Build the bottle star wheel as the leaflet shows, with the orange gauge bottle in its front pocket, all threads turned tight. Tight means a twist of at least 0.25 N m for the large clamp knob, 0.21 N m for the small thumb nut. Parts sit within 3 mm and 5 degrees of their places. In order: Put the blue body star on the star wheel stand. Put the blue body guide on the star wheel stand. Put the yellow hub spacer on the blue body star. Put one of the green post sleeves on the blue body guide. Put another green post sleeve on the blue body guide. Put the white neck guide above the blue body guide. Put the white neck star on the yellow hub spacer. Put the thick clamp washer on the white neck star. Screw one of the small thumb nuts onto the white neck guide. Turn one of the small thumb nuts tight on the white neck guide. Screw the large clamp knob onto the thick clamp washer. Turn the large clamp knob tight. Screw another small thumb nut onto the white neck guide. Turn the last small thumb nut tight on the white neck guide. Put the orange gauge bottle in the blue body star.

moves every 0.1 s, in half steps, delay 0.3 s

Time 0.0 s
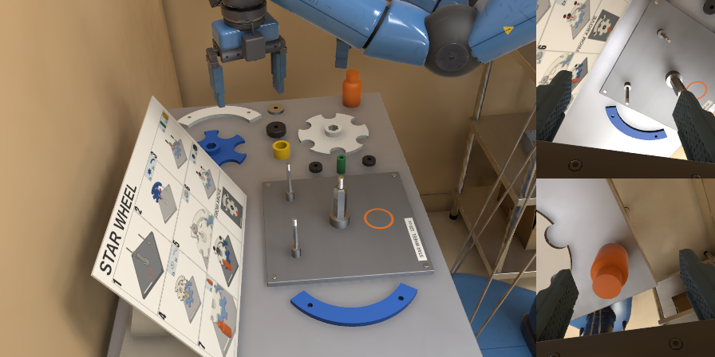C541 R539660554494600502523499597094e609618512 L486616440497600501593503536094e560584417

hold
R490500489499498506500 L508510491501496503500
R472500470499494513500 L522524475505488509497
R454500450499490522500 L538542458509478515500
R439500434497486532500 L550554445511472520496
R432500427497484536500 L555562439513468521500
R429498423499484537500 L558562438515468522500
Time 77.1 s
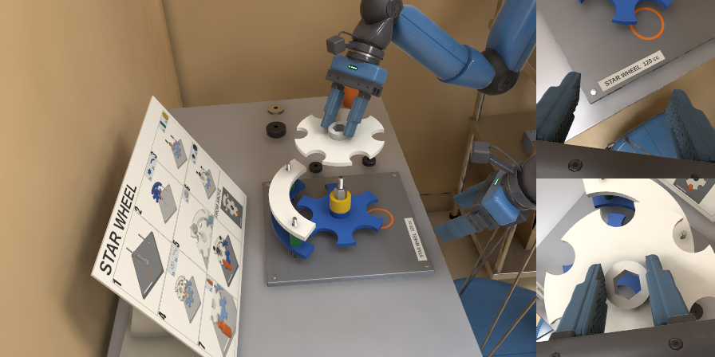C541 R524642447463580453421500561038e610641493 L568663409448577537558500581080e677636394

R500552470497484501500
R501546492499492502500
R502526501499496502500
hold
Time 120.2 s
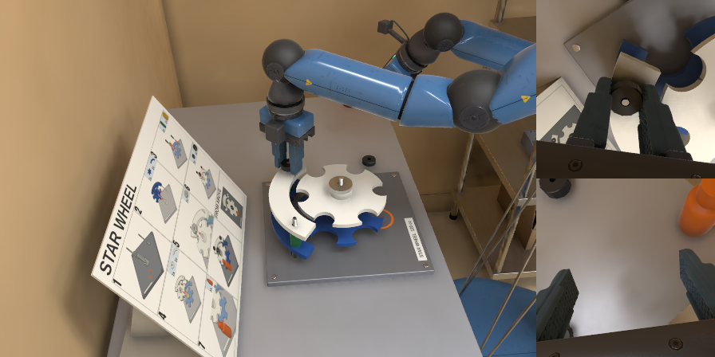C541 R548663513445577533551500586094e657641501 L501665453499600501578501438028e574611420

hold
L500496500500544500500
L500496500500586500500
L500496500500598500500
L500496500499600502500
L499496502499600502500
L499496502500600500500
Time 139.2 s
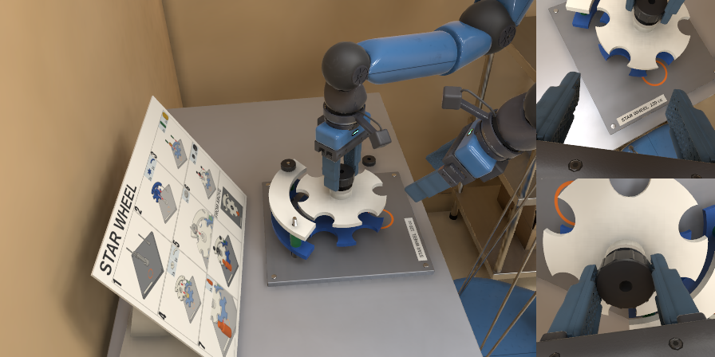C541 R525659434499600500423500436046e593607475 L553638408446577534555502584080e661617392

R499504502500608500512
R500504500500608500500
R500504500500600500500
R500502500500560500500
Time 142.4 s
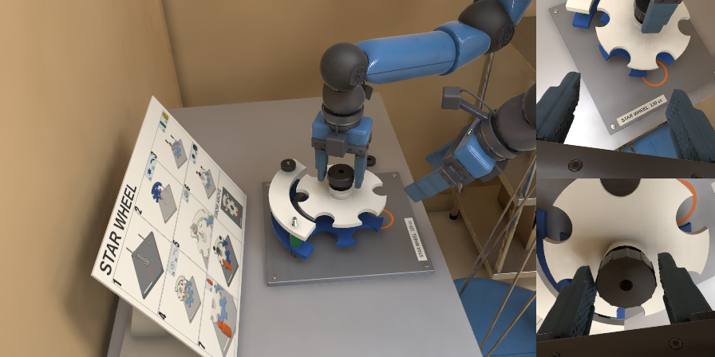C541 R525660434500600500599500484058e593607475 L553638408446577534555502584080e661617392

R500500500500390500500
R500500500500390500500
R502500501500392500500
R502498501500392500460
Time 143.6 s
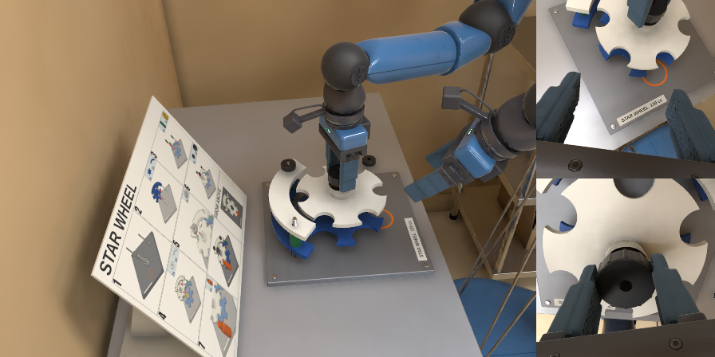C541 R525659434500600500468500595047e593607475 L553638408446577534555502584080e661617392

hold
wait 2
R500500500500546500500
R500500500500594500500
R500500500500608500500
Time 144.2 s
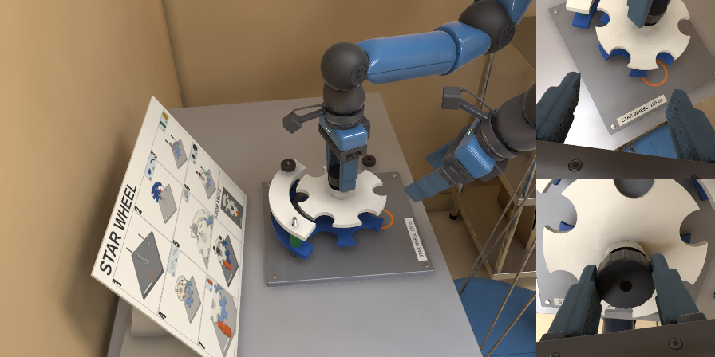C541 R525659434500600500468500595047e593607475 L553638408446577534555502584080e661617392

R500500500500608500500
R500500500500608500500
R500500500502608501500
R500500500502608501500
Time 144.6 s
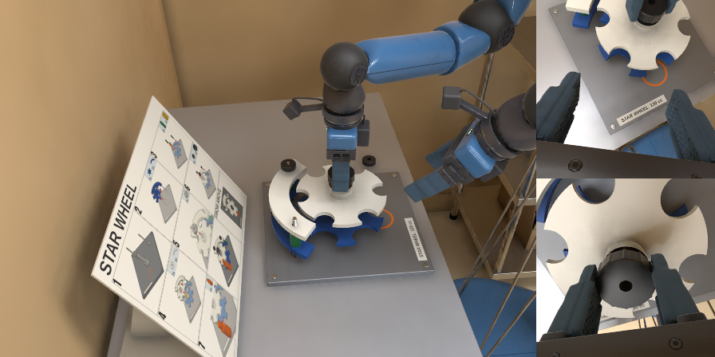C541 R525659434500600500523500597047e593607475 L553638408446577534555502584080e661617392

R500500500502608501500
R500500500502608501500
R500500500502610501500
R500500500502610501500
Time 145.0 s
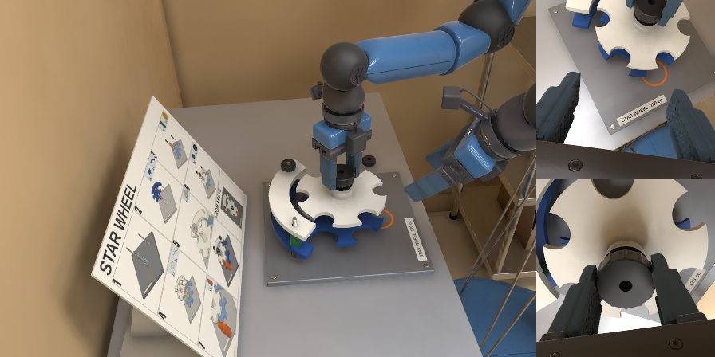C541 R525659434500600500588500548047e593607475 L553638408446577534555502584080e661617392

R498500499502608501500
R498500499502608501500
R498500499502608501500
R498500499502610501500
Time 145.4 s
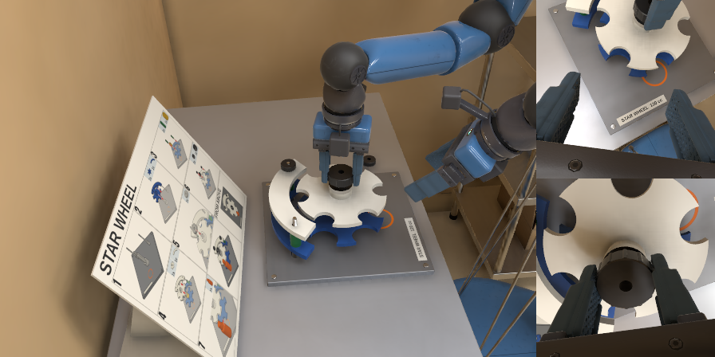C541 R525659434500600500590500457047e593607475 L553638408446577534555502584080e661617392

R498500499502610501500
R498500499502608501500
R498500499502608501500
R498500499502608501500
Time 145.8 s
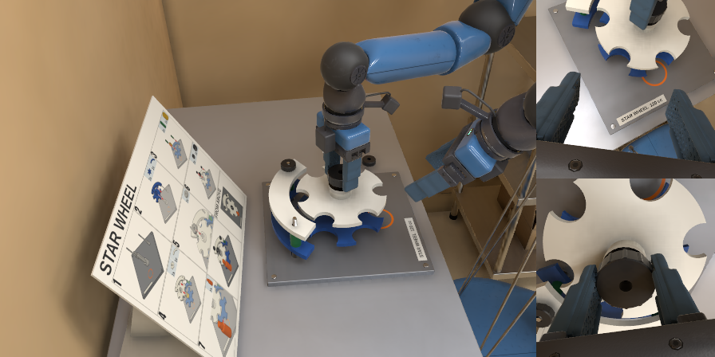C541 R525660434500600500538500408047e593607475 L553638408446577534555502584080e661617392

R498500499502608501500
R498500499503610499500
R498500499503610499500
R500500500503608499500
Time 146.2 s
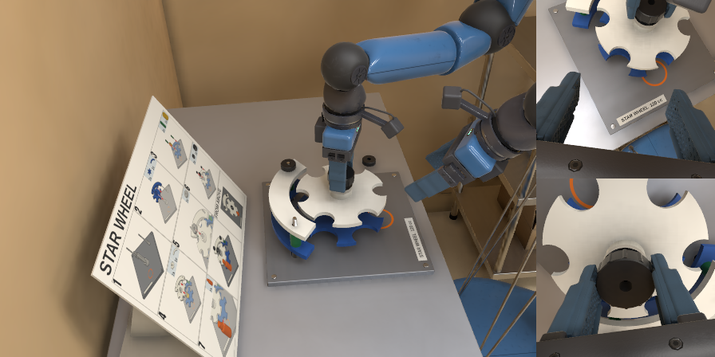C541 R525660434500600500448500414047e593607475 L553638408446577534555502584080e661617392

R500500500501608498500
R500500500501610498500
R500500500501608498512
R500500500501608498500
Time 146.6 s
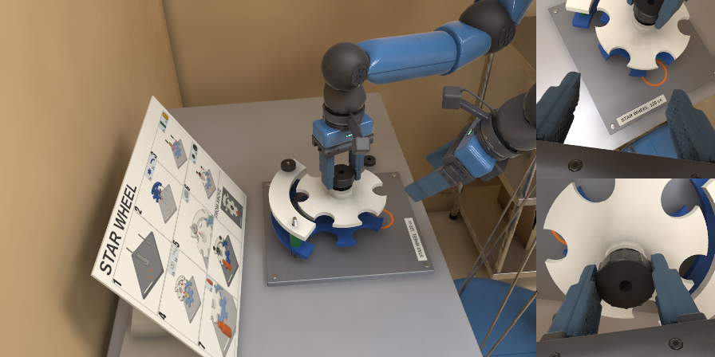C541 R525660434500600500404500471047e593607475 L553638408446577534555502584080e661617392

R500500500501602498500
R500500500501562498500
R500500500501520498500
hold
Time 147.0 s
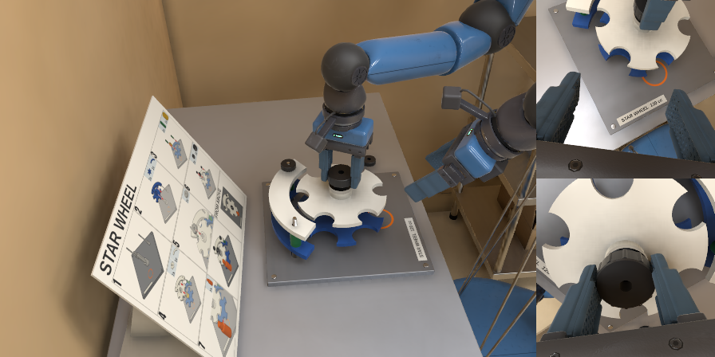C541 R525660434500600500414500552047e593607475 L553638408446577534555502584080e661617392

R500500500500500500500
hold
hold
R502498501500454500500
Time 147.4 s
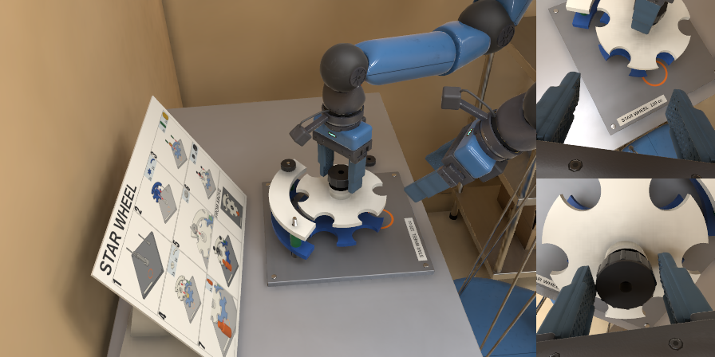C541 R524660434500600500432500573059e593607475 L553638408446577534555502584080e661617392

R500500500500406500500
R500500500500392500500
R500500500500392500500
R500500500500392500500
R500500500500392500500
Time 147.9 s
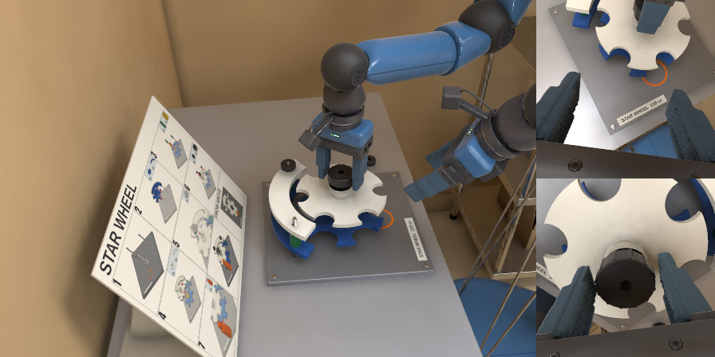C541 R525660434500600500411500545059e593607475 L553638408446577534555502584080e661617392

R502498501500392500500
R502498501501392498500
R500500500501390498500
R498500499500390500500
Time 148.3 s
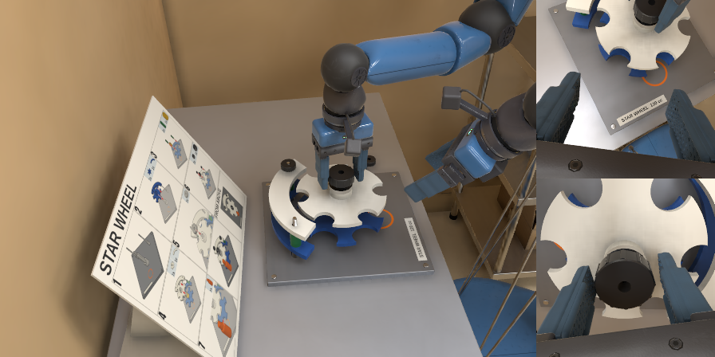C541 R524660434500600500406500465059e593607475 L553638408446577534555502584080e661617392

R500500500500392500500
R502500501500392500500
R500498500500392500500
R500498500501392498500
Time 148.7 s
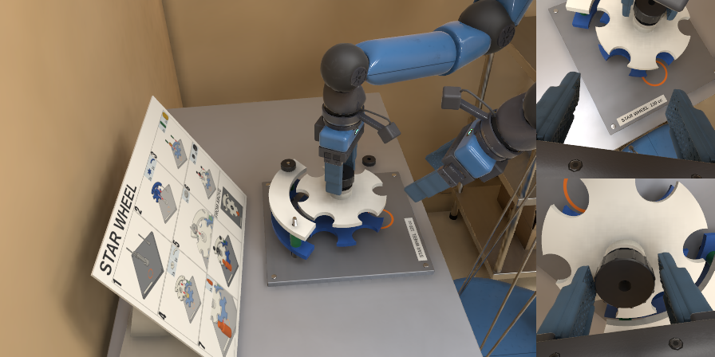C541 R524660434500600500464500407059e593607475 L553638408446577534555502584080e661617392

R500500500501392498500
R500500500500392500500
R500500500500392500500
R502500501500392500500
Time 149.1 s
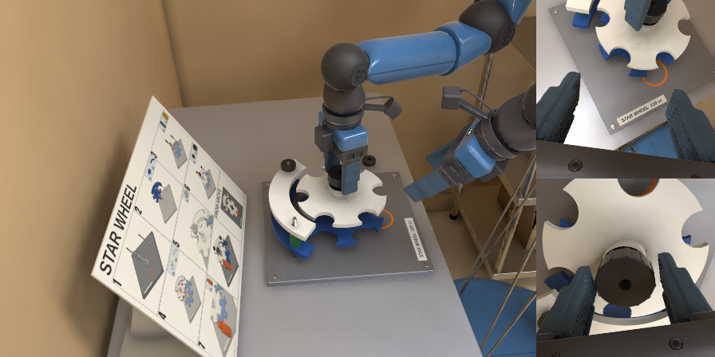C541 R525660434500600500545500411059e593607475 L553638408446577534555502584080e661617392

R500498500500390500500
R500498500500390500500
R500500500500392500500
R500500500501392498500
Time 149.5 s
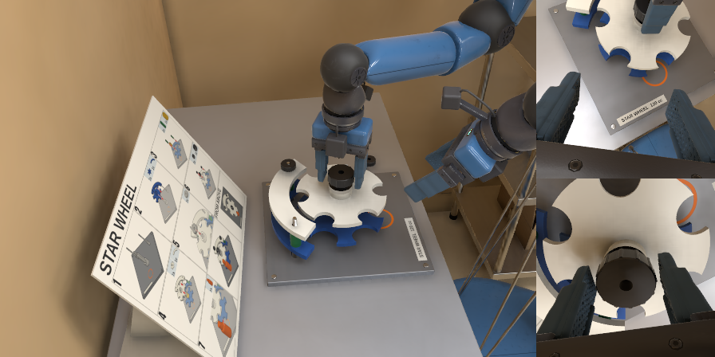C541 R525660434500600500596500473059e593607475 L553638408446577534555502584080e661617392

R500500500501392498500
R500500500500392500500
R502500501500392500500
R502498501500392500460
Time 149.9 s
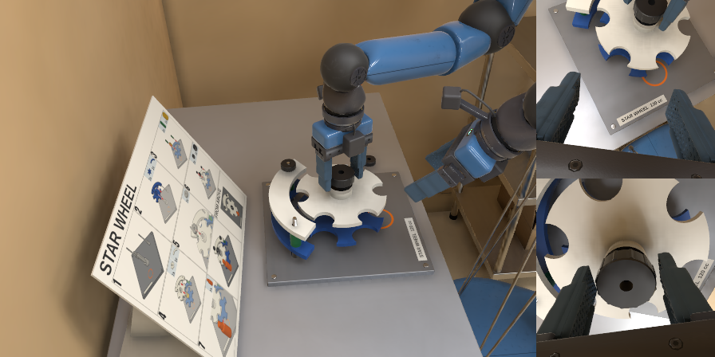C541 R525660434500600501584499554059e593607475 L553638408446577534555502584080e661617392

R500498500498392499460
R500500500498398499460
R500500500500438500500
R500500500500480500460
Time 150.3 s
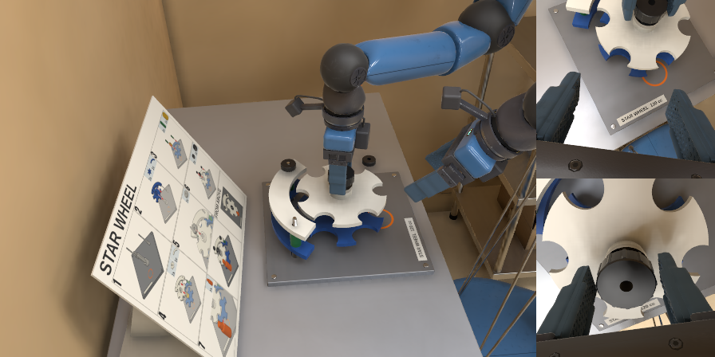C541 R525660434500600501516499599059e593607475 L553638408446577534555502584080e661617392

R500500500500496500490
R500500500500500500490
R500500500500500500490
hold
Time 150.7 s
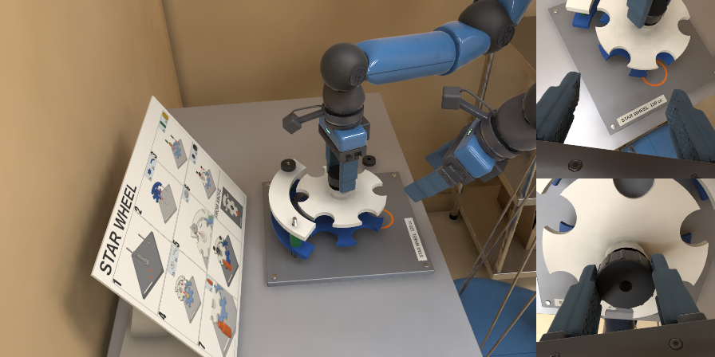C541 R525660434500600500468500595047e593607475 L553638408446577534555502584080e661617392

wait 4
R500500500500548500500
R500500500500594500500
R500500500502606501500
R500500500502608501500
R500500500502610501500
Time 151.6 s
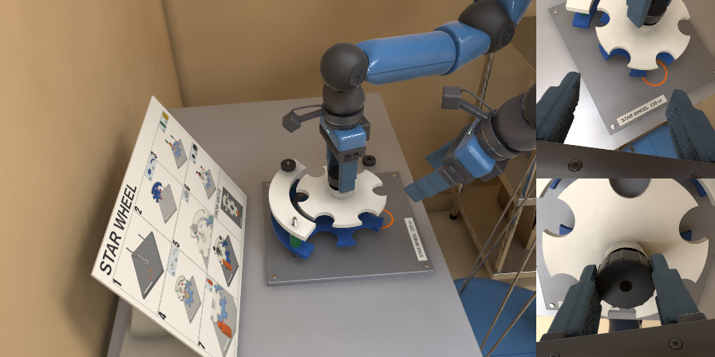C541 R525660434500600500482500598047e593607475 L553638408446577534555502584080e661617392

R500500500502608501500
R500500500502608501500
R500500500502608501500
R500500500503608499500
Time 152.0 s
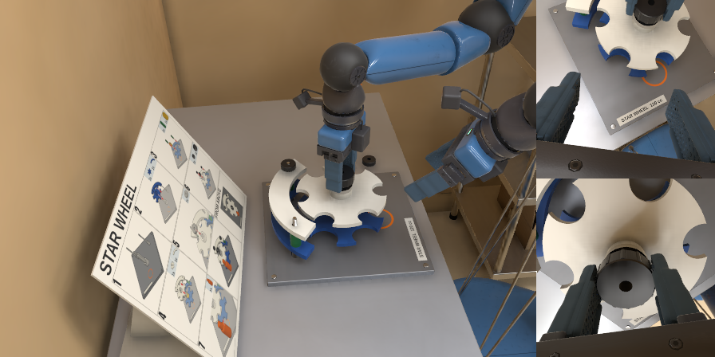C541 R525660434500600500561500579047e593607475 L553638408446577534555502584080e661617392

R500500500503610499500
R500500500503610499500
R500500500503608499500
R498500499501608498500
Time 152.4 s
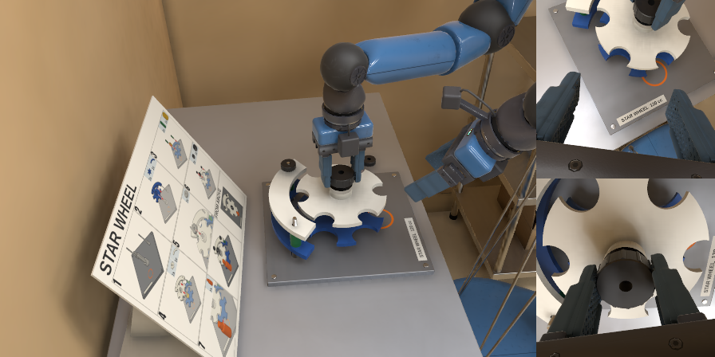C541 R525660434500600500600500508047e593607475 L553638408446577534555502584080e661617392

R498500499500608500500
R498500499500608500500
R498500499500610500500
R498500499500610500500
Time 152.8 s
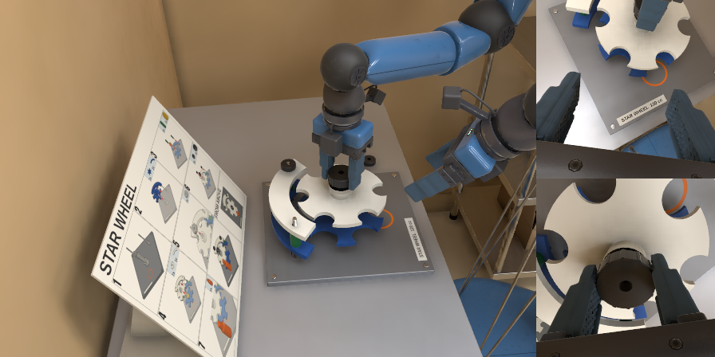C541 R525660434500600500573500431047e593607475 L553638408446577534555502584080e661617392

R498500499500608500500
R498500499500608500500
R498500499500608500500
R498500499500608500500
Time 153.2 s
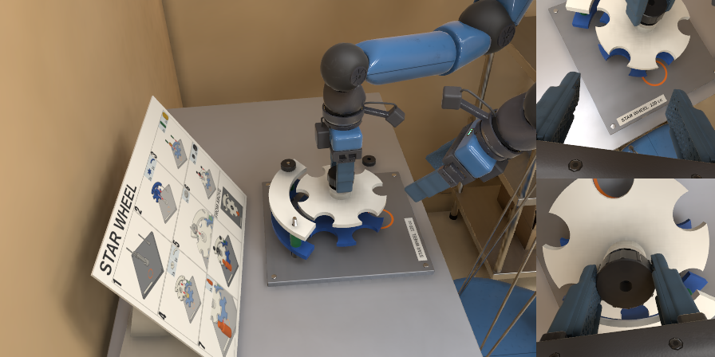C541 R525660434500600500498500400047e593607475 L553638408446577534555502584080e661617392

R498500499500610500500
R498500499500610500500
R500500500501608498500
R499500502501608498500
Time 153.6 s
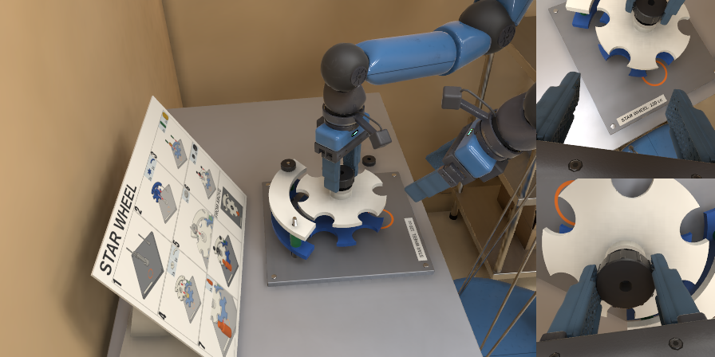C541 R525660434500600500425500434047e593607475 L553638408446577534555502584080e661617392

R500500500501608498512
R500500500501610498500
R500500500501602498500 L500500500
R500500500501562498500
